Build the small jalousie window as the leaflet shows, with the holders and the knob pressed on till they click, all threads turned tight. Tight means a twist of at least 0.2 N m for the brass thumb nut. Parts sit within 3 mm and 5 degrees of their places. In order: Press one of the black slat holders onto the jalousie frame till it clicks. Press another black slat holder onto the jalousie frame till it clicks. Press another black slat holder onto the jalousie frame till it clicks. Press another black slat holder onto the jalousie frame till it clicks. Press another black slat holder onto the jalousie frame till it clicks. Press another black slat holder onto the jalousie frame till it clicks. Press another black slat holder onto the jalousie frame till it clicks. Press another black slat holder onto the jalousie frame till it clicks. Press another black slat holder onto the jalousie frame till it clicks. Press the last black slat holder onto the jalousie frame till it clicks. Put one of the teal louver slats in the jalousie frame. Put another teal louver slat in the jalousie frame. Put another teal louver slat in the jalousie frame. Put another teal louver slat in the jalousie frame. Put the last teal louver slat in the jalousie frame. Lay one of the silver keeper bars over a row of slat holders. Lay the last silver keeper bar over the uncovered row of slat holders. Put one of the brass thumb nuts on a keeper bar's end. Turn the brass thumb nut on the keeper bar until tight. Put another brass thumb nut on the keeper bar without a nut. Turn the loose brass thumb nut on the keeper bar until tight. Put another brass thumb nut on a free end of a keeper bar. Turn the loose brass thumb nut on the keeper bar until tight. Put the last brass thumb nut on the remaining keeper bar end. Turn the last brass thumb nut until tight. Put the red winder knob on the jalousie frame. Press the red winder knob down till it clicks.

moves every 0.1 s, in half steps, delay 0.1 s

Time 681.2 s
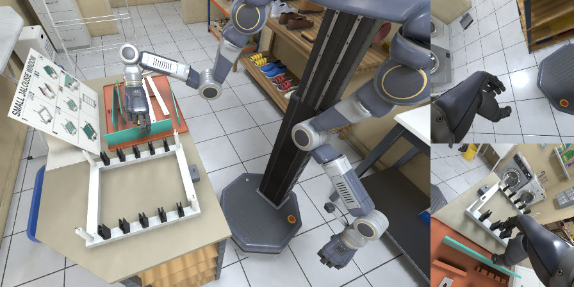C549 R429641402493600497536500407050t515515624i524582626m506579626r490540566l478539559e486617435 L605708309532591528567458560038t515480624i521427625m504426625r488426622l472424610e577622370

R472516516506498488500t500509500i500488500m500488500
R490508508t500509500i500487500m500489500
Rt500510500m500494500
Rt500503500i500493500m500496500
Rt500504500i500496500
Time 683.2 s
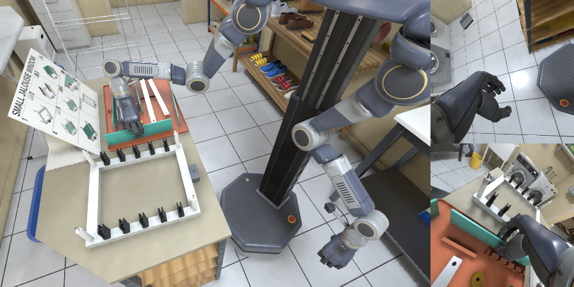C549 R424655405502600501537500407015t515532624i523562626m506562626r490540566l479539560e484615436 L605708309532591528567458560038t515480624i521427625m504426625r488426622l472424610e577622370

Ri500493500m500494500
Rt500505500i500493500m500494500
Rt500505500m500494500
Rt500501499i500497498m500499499
Rt501508497i499495498m500498498r500500499l500500499
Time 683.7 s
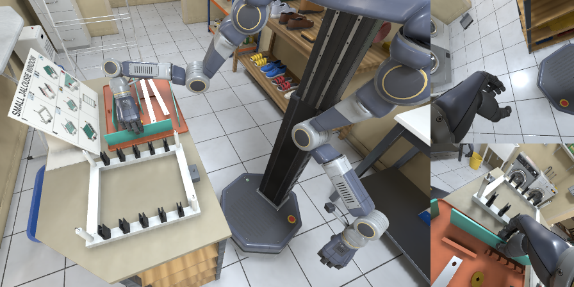C549 R424655405502600501537500407002t515537625i524554627m506554626r490540566l479539560e484615435 L605708309532591528567458560038t515480624i521427625m504426625r488426622l472424610e577622370

Rt502514494i498493496m500496496r500500497l500500497
Rt502518493i498492496m500493496l501500497
Ri498492497r500500497
Rr500500497l501501497
Rt502515495i498491497
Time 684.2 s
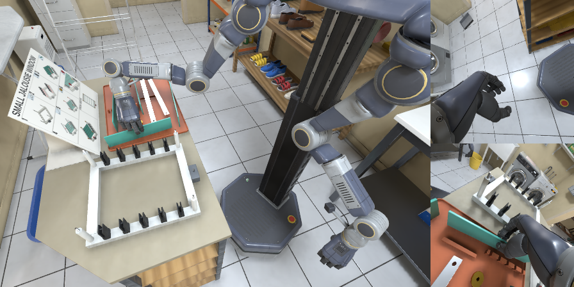C549 R424655405502600501537500407000t515539624i524554625m507555625r490540563l479539557e484615435 L605708309532591528567458560038t515480624i521427625m504426625r488426622l472424610e577622370

Rr500500497
Rr500500497l500500498
hold
Rl501499502
Rl501499502
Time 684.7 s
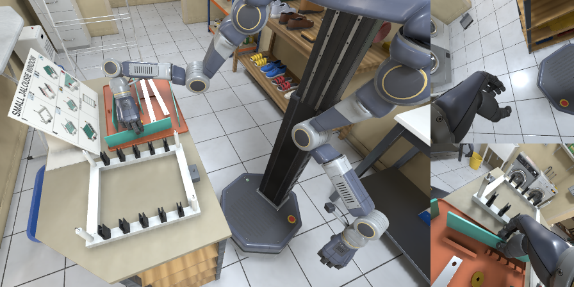C549 R424655405502600501537500407000t515539624i524553626m507555625r490540559l479539554e484615435 L605708309532591528567458560038t515480624i521427625m504426625r488426622l472424610e577622370

hold
Rl501499502
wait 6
R502468500
R502436500
R500414494500504500500
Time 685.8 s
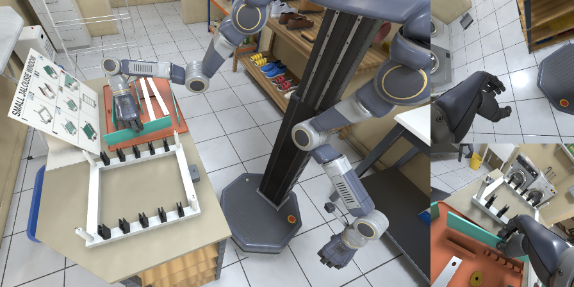C549 R424649405502600501537500407000t515539624i524553626m507555625r491540559l480538556e483614436 L605708309532591528567458560038t515480624i521427625m504426625r488426622l472424610e577622370

R500410482500512500500e482486508
R495428456500530502500e492494504
R491454432500546502500e506506486
R491478420498554502500
R489488416500558502500
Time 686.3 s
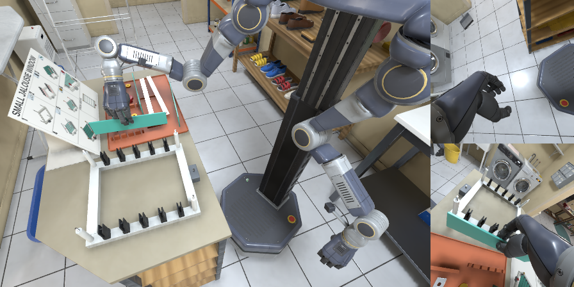C549 R422633392501600501507501400000t515539624i524553626m507555625r491540559l480538556e482614433 L605708309532591528567458560038t515480624i521427625m504426625r488426622l472424610e577622370

R489492416500560502500
R487494416500558504500
R487494416500558504500
R489492416500558502500
R489492416500558502500
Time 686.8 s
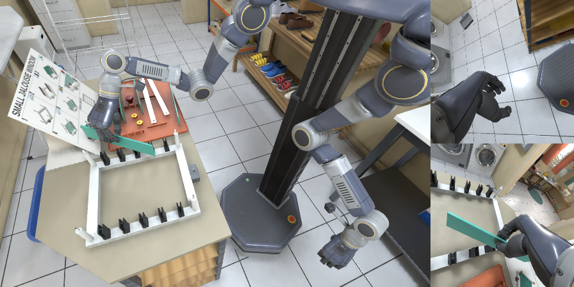C549 R418632369500600501453501412000t515539624i524553626m507555625r491540559l480538556e486618424 L605708309532591528567458560038t515480624i521427625m504426625r488426622l472424610e577622370

R487494416500560504500
R487494416502560504500
R487492418502558502500
R487492420502556502500
R489496424502554502500
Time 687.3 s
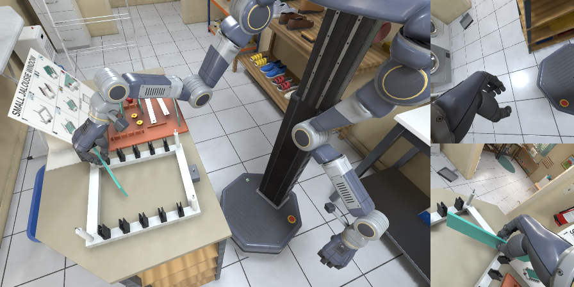C549 R413630346499600503414501449000t515539624i524553626m507555625r491540559l480538556e483613410 L605708309532591528567458560038t515480624i521427625m504426625r488426622l472424610e577622370

R493506442500542502500
R495514464500526502500
R498510486500512502500
hold
R502500504
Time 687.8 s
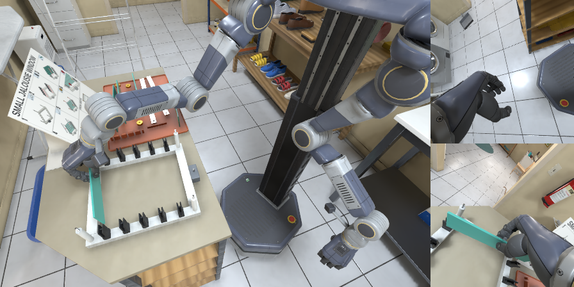C549 R412632336499600504405500469000t515539624i524553626m507555625r491540559l480538556e481610402 L605708309531591528567458560038t515480624i521427625m504426625r488426622l472424610e577622370

hold
hold
hold
R504500502498508504500
R504504504496514508500
R504510504498512508500
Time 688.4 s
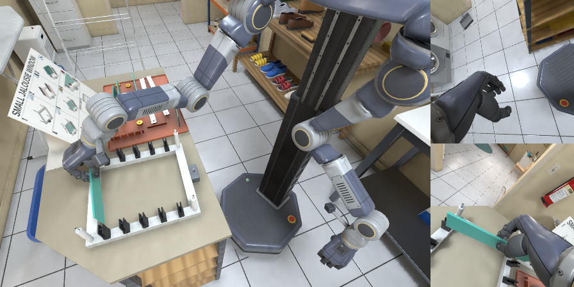C549 R412633337497600503404498473000t515539624i524553626m507555625r491540559l480538556e482611402 L605708309531591528567458560038t515480624i521427625m504426625r488426622l472424610e577622370

R502514502498508504500
R502518502
R502518502
R502512498
R504506494
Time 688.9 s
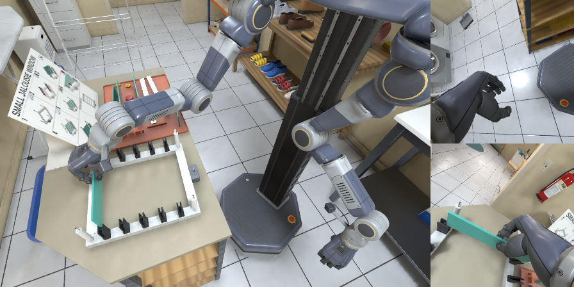C549 R412637337495600502403495478000t515539624i524553626m507555625r491540559l480538556e484612403 L605708309531591528567458560038t515480624i521427625m504426625r488426622l472424610e577622370

R504506494498500500500
R504508498494500500500
R502510502492500498500
R502510504492500496500
hold
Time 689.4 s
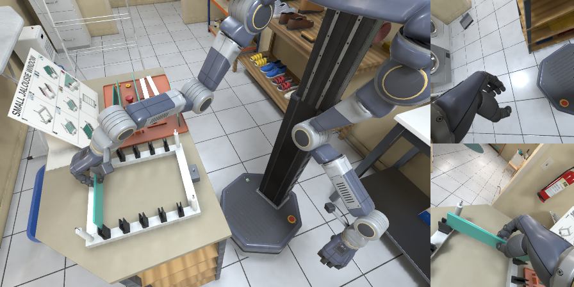C549 R412640336495600499403495478000t515539624i524553626m507555625r491540559l480538556e485613404 L605708309531591528568458560038t515480624i521427625m504426625r488426622l472424610e577622370

R502500500498500500500
hold
hold
R502510502
R502522504
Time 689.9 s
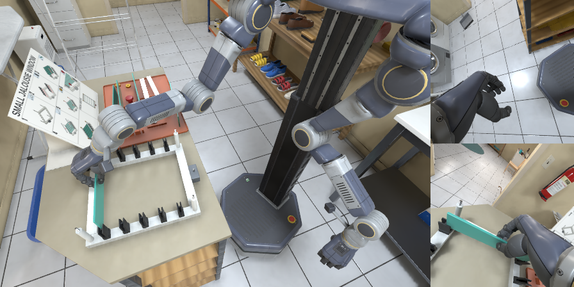C549 R412641337496600497402496478000t515539624i524553626m507555625r491540559l480538556e486614404 L605708309531591528567458560038t515480624i521427625m504426625r488426622l472424610e577622370

R502528504
R502526504
R502516504
hold
hold
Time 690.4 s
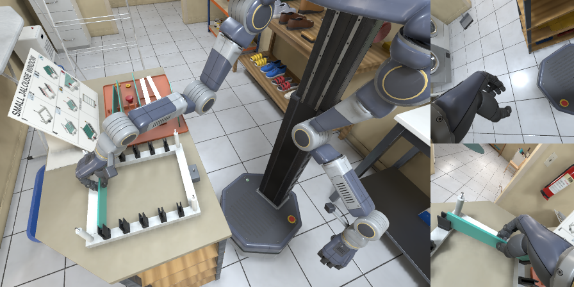C549 R412647337496600497402496478000t515539624i524553626m507555625r491540559l480538556e487615405 L605708309531591528567458560038t515480624i521427625m504426625r488426622l472424610e577622370

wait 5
Rt501508497i499496498m500496498l500499501
Rt501500500i500499500m500499500l500500501
Rt500498500i500502500m500502500l500501500
Rt500497500i500503500m500503500l500501500
R502500502t500497500i500504500m500504500
Rt500495500i500508500m500506500r500500502
Ri499506500m499504500r500499503l500500502
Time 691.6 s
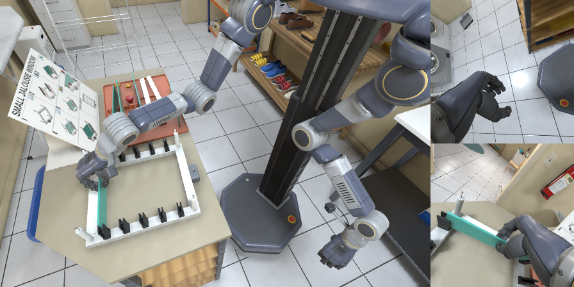C549 R412648337496600497402496478008t515535624i525557626m507559625r490540559l479538557e487615406 L605708309531591528567458560038t515480624i521427625m504426625r488426622l472424610e577622370

Rr500501504
Rr500500504
Rr499501503l500501501
hold
Rr500500502l500501501
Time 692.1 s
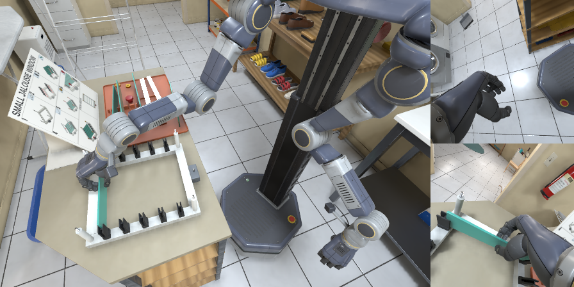C549 R412648337496600497402496478015t515532624i524562626m506562625r490540564l478539559e487615406 L605708309531591528567458560038t515480624i521427625m504426625r488426622l472424610e577622370

R502480502r500500502
R502448504
R500434528500498500500
R497444568
R498468604500498498500
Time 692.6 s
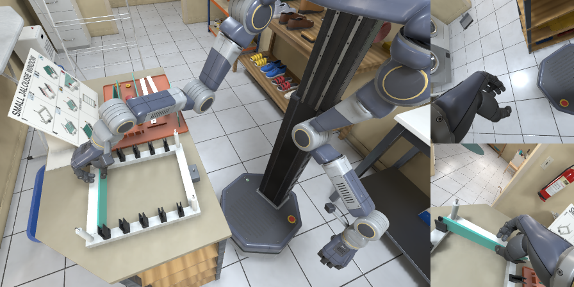C549 R412637341496600497403495477015t515532624i524562626m506562625r490540566l478539560e486615406 L605708309531591529567458560038t515480624i521427625m504426625r488426622l472424610e577622370

R496490624500496498500
R496504632500494498500
R494506634
R496506632502496498500
R496506632502496498500
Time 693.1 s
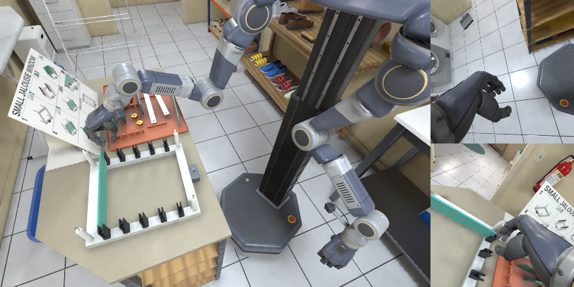C549 R410636380498600497404497474015t515532624i524562626m506562625r490540566l478539560e497623421 L605708309531591528567458560038t515480624i521427625m504426625r488426622l472424610e577622370

R496506632502496498500
R496506632502496498500
R496506634502494498500
R496506634
R496506632500496500500
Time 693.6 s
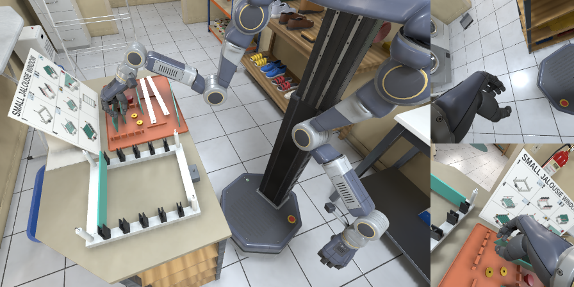C549 R409638416499600497405498470015t515532624i524562626m506562625r490540566l478539560e500624429 L605708309531591528567458560038t515480624i521427625m504426625r488426622l472424610e577622370

R496506630500496500500
R496506632502496498500e479488540
R496504632502494498500
R496506632
R496504630502496500500
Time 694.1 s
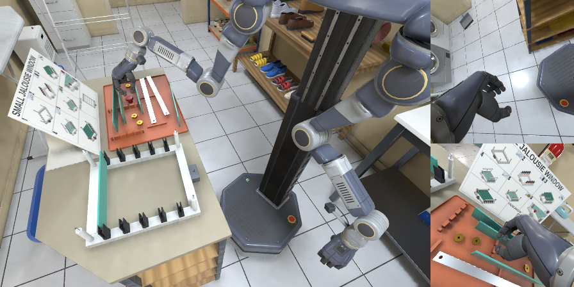C549 R407640453500600497406500466015t515532624i524562626m506562625r490540566l478539560e495620439 L605708309531591528567458560038t515480624i521427625m504426625r488426622l472424610e577622370

R498510608502496500500
R499518574
R503518540
R504508514
R502500502
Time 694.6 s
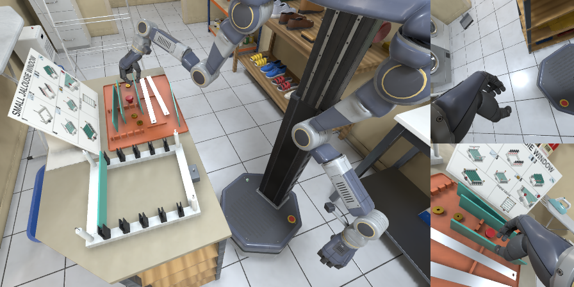C549 R406644471501600498407500464015t515532624i524562626m506562625r490540566l478539560e491617446 L605708309532591528567458560038t515480624i521427625m504426625r488426622l472424610e577622370

hold
hold
hold
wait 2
R504498496
hold
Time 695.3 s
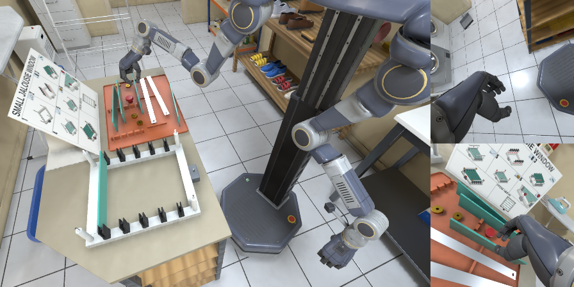C549 R406644470501600498407500464015t515532624i524562626m506562625r490540566l478539560e491617446 L605708309532591528567458560038t515480624i521427625m504426625r488426622l472424610e577622370

hold
hold
R502522500500498500500
R502544498
R504550498
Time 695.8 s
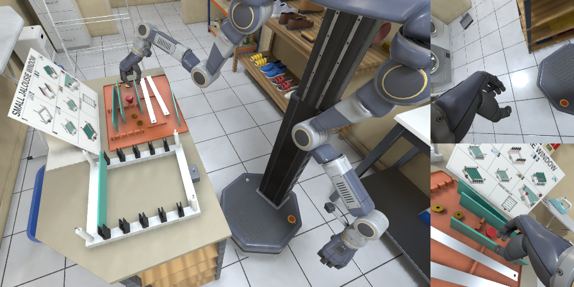C549 R406649470501600498407500463015t515532624i524562626m506562625r490540566l478539560e492617445 L605708309532591528567458560038t515480624i521427625m504426625r488426622l472424610e577622370

R504542500
R502524500
hold
hold
R504496500
hold
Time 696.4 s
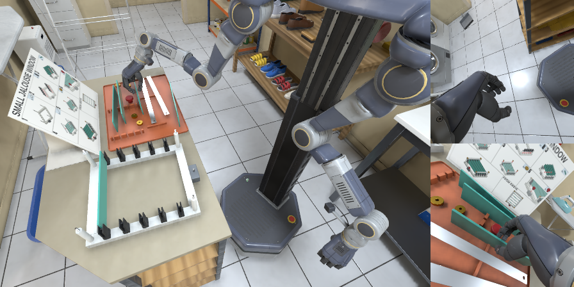C549 R406655470501600498407500463015t515532624i524562626m506562625r490540566l478539560e493618444 L605708309532591528567458560038t515480624i521427625m504426625r488426622l472424610e577622370

hold
Rt500505500i500494500m500495500
hold
Rt500505500i500493499m500495500
Rt500505500i500493499m500495500
Rt500505500i500494500m500495500
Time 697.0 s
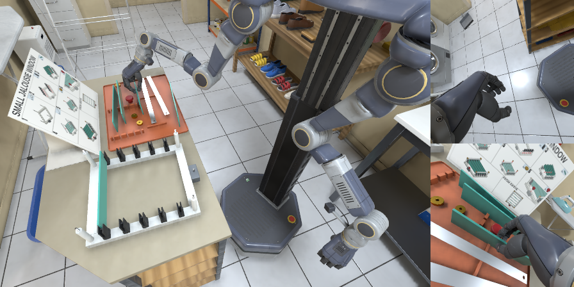C549 R406655470501600498407500463004t515537625i524555625m506556625r490540566l478539560e493618444 L605708309532591528567458560038t515480624i521427625m504426625r488426622l472424610e577622370

Rt499500500i500499500m500495500
Rt500504498i499498499m500499499
Rt501511496i498496498m500497498r500500498l501500498
Rt502518494i498493497m499495497r500500497
Rt502517494i498492497m499494497l501500497
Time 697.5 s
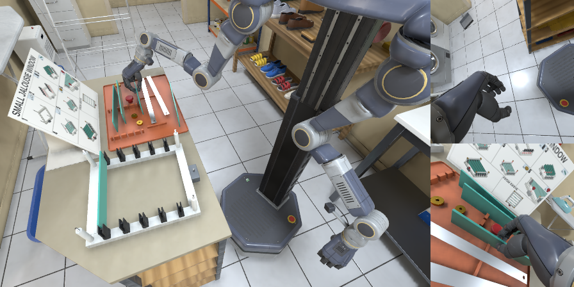C549 R406655470501600498407500463001t515538624i523554626m506554625r490540564l479539558e493618444 L605708309532591528567458560038t515480624i521427625m504426625r488426622l472424610e577622370

Ri498491496m499493496r500500497
Rr500500497l501500498
Rl501500498
Rr500500497l500500498
hold
Rl501499501
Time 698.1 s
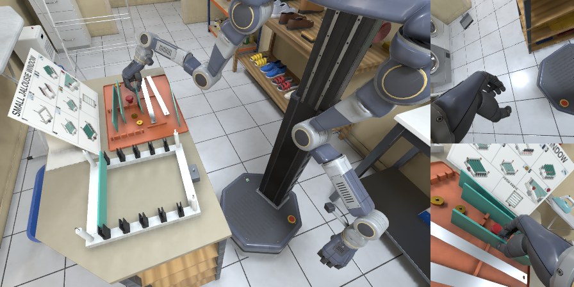C549 R406655470501600498407500463000t515539624i523554625m506554625r490540559l479539554e493618444 L605708309532591528567458560038t515480624i521427625m504426625r488426622l472424610e577622370

hold
hold
Rl501499501
Rl501499501
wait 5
R504466500
R504434496
R506418480
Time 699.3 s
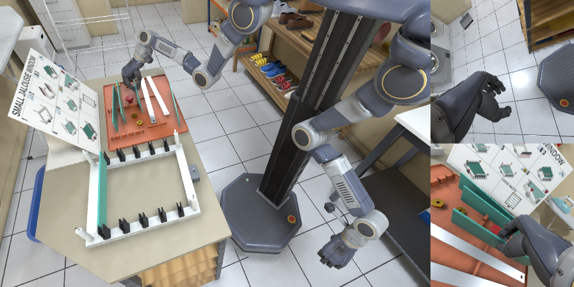C549 R406649470501600498407500463000t515539624i523554625m506554625r490540559l480538556e492618445 L605708309532591528567458560038t515480624i521427625m504426625r488426622l472424610e577622370

R509420456
R513440420502502500500
R518466390
R520482378
R522486376500500500500
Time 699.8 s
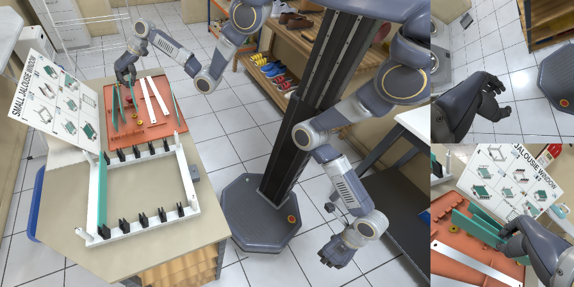C549 R410635447501600500407500464000t515539624i523554625m506554625r490540559l480538556e495621437 L605708309532591528567458560038t515480624i521427625m504426625r488426622l472424610e577622370

R522486376502502500500
R522486378
R520486378
R520488378500502502500
R520486378502502502500
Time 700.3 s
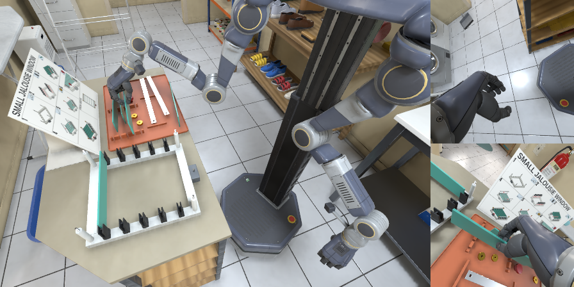C549 R415632413500600501406500466000t515539624i523554625m506554625r490540559l480538556e501624428 L605708309532591528567458560038t515480624i521427625m504426625r488426622l472424610e577622370

R520486378e492498484
R520486378e482494484
R520486378500502500500
R520486378
R520486378502502500500
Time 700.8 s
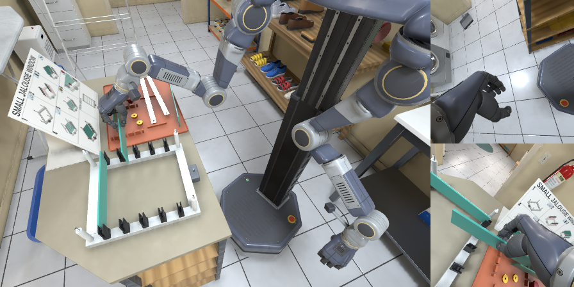C549 R420629379500600502406501467000t515539624i523554625m506554625r490540559l480538556e496623422 L605708309532591528567458560038t515480624i521427625m504426625r488426622l472424610e577622370

R522486378
R522486378500502502500
R520490382500502502500
R518496392
R513518426500500500500
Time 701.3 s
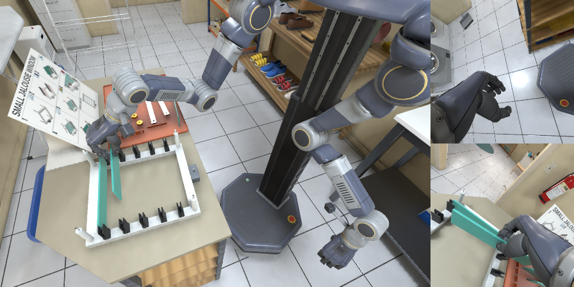C549 R425627346499600504405501468000t515539624i523554625m506554625r490540559l480538556e487616408 L605708309532591528567458560038t515480624i521427625m504426625r488426622l472424610e577622370

R507536464500500500500
R504528492
hold
hold
hold
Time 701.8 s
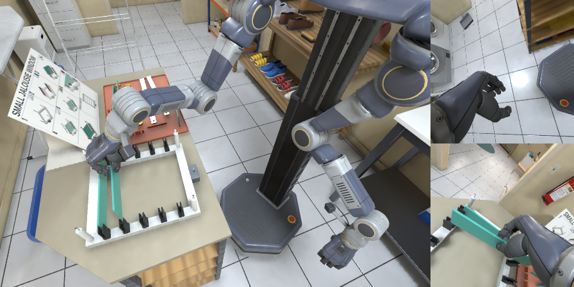C549 R425632341500600504405501468000t515539624i523554625m506554625r490540559l480538556e488616407 L605708309531591528567458560038t515480624i521427625m504426625r488426622l472424610e577622370

R502498500
hold
hold
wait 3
R500498504
hold
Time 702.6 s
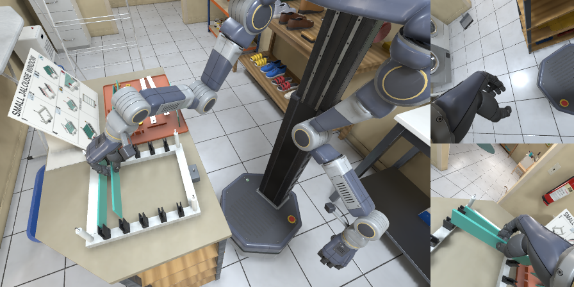C549 R425632341500600504405501468000t515539624i523554625m506554625r490540559l480538556e488616407 L605708309531591528567458560038t515480624i521427625m504426625r488426622l472424610e577622370

hold
hold
R500508498500502504500
R500518496
R502522498502502504500
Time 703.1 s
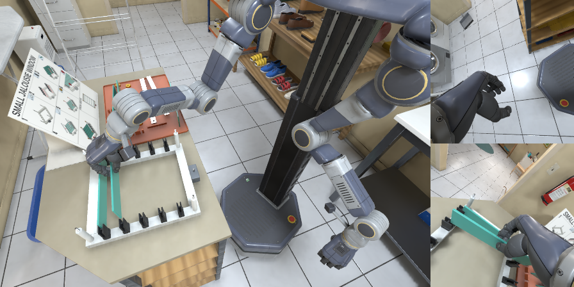C549 R425634341498600504405499469000t515539624i523554625m506554625r490540559l480538556e489617407 L605708309531591528567458560038t515480624i521427625m504426625r488426622l472424610e577622370

R502520500
R502518498500500500500
R502512496
R504508498496500500500
R502508500494500498500
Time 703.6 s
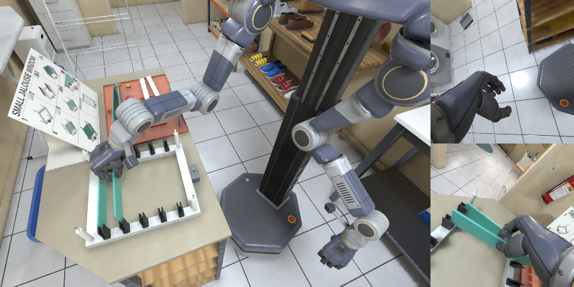C549 R425639340497600504405499470000t515539624i523554625m506554625r490540559l480538556e491618408 L605708309531591528567458560038t515480624i521427625m504426625r488426622l472424610e577622370

R500510504492500498500
R502510506492500498500
R502504504
R502500502498500500500
hold
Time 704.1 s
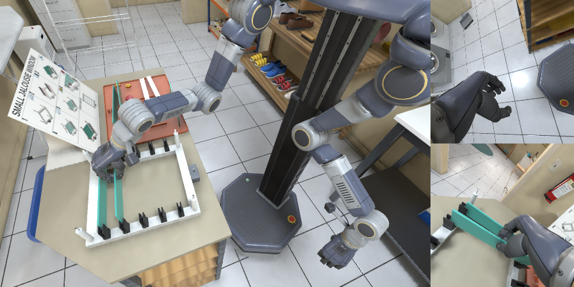C549 R425641340499600499405499470000t515539624i523554625m506554625r490540559l480538556e492619409 L605708309531591528567458560038t515480624i521427625m504426625r488426622l472424610e577622370

hold
R500510502
R500522504
R502528504
R502524502
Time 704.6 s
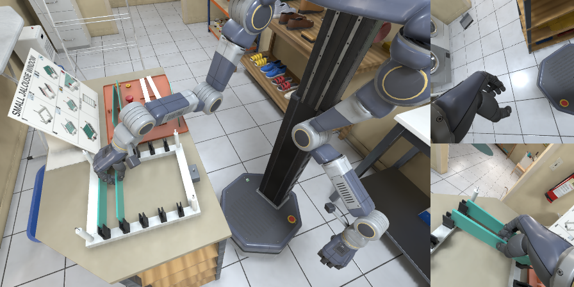C549 R425645341499600499405498470000t515539624i523554625m506554625r490540559l480538556e494620410 L605708309531591528567458560038t515480624i521427625m504426625r488426622l472424610e577622370

R502514502
R502504500
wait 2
Rt501508497i499496498m500497498l500499501
Rt501500500i500499500m500499500l500500501
Rt500498500i500502500m500501500l500501500
Rt500497500i500503500m500503500l500501500
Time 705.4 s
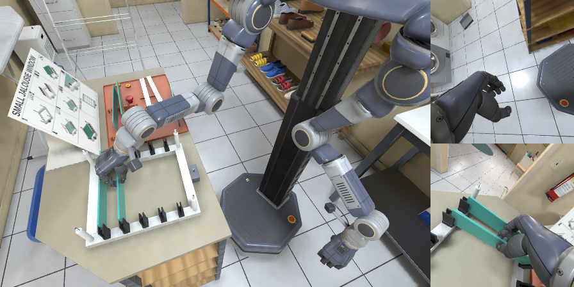C549 R425647341499600499405498470002t515538624i523555626m506555625r490540559l479537557e494620411 L605708309531591528567458560038t515480624i521427625m504426625r488426622l472424610e577622370

Rt500497500i500504500m500504500
Rt500495500i500506500m500506500r500500502
Rt500496500l500500502
Rl500501503
Rr500500502
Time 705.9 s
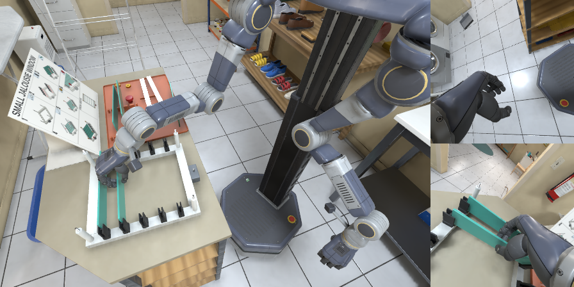C549 R425648341499600499405499470014t515532624i523561625m506561625r490540561l479538558e494620411 L605708309531591528567458560038t515480624i521427625m504426625r488426622l472424610e577622370

Rr500500502
Rr500500502
Rr500500502
R502480504r500500502
R502448504r500500502e480488496
R506432528r500500502
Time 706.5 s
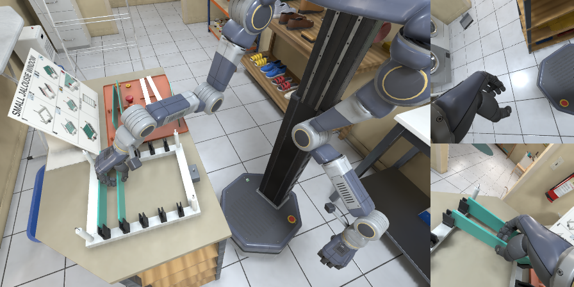C549 R425644341499600499405498470015t515532624i523562625m506561625r490540564l479539559e494620410 L605708309531591529567458560038t515480624i521427625m504426625r488426622l472424610e577622370

R517442568
R530464604500500498500
R534482623500502498500
R534494633
R536500633
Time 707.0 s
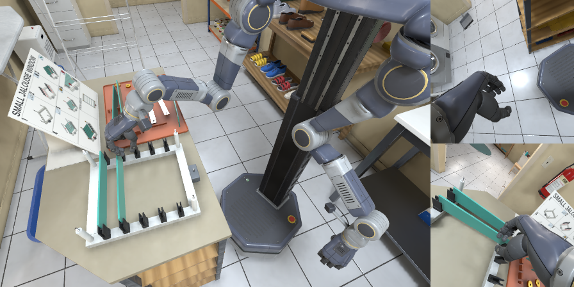C549 R432633368499600498404498471015t515532624i523562625m506562625r490540566l479539559e505626421 L605708309531591528567458560038t515480624i521427625m504426625r488426622l472424610e577622370

R536502633
R536500633
R536500633502502498500
R534500633
R534500631
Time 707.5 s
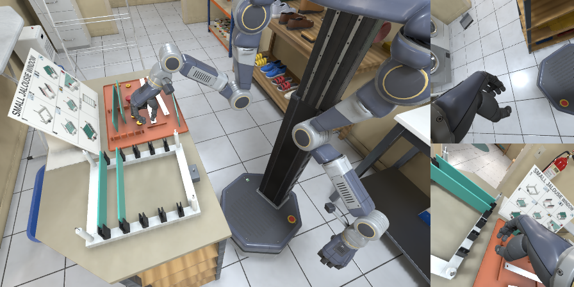C549 R441633404499600499404499472015t515532624i523562625m506562625r490540566l479539559e526628425 L605708309531591528567458560038t515480624i521427625m504426625r488426622l472424610e577622370

R536498631
R536498633500502498500
R534500633
R532506626
R532518616
